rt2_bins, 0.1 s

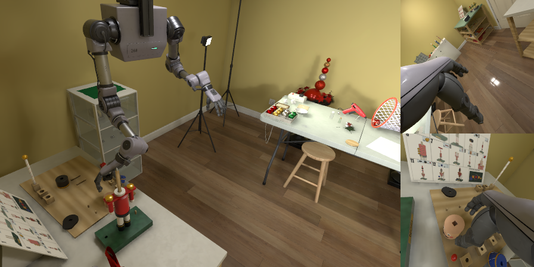R 381 -402 86, 22 -15 -96, -57 -82 0, 66, tips 15 6 125, 24 88 126, 5 87 125, -11 40 66, -27 38 60. L 306 344 240, 10 12 -99, -99 6 -9, 96, tips 15 12 123, 26 -105 124, 5 -106 125, -16 -106 122, -40 -102 103. Base. Camera 1222 -704 898, -60 62 -51, 68 73 7

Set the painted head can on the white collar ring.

0 131 126 122 129 129 127 80 128 128 128 128 128 128 128 128 128 128 128 128 128 128 128 128 128 128 128 128 128 0 128 128 128 128 128 128 128 128 128 128 128 128 128 128 128 128 128 128
